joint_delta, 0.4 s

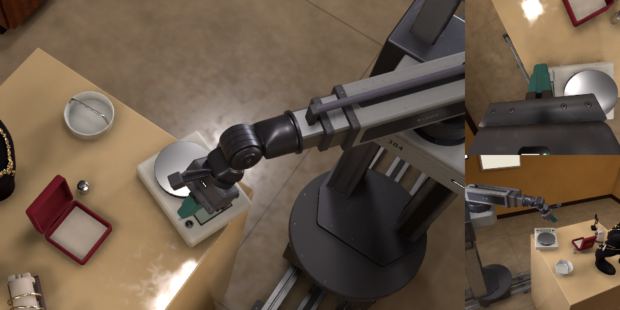R joints 36 26 26 15 -53 156, 524 -303 134, 60 -19 -78, -30 -95 0, 0. Torso joints 756. Camera 963 -27 1527, -38 -18 -91, -56 82 7

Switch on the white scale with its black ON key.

R500500500500499500501 T452
